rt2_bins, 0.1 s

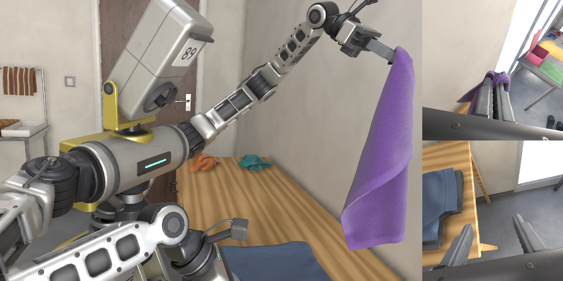R 409 -123 976, 52 43 -74, 64 -77 0, 60. L 550 276 1391, 84 -25 -47, -28 -96 0, 3. Base. Camera 562 -545 1363, -48 85 -24, 86 50 5

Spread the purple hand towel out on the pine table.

0 128 128 128 128 128 128 117 128 128 128 128 128 128 252 128 128 118
